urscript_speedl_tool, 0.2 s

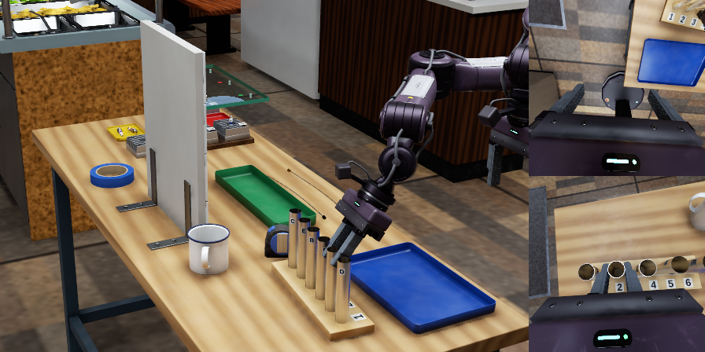R 134 752 1442, -54 81 -21, -36 0 93, 24. L 421 568 1328, 0 100 0, -45 0 89, 110. Camera 1682, 0 38 93, 100 -1 0

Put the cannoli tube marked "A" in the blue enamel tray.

speedl(in_tool([0.047, -0.002, -0.070, 0.00, 0.00, 0.00]), a=5) # right
rq_move(222) # right
speedl(in_tool([0.000, 0.000, 0.000, 0.00, 0.00, 0.00]), a=5) # left
rq_move(0) # left
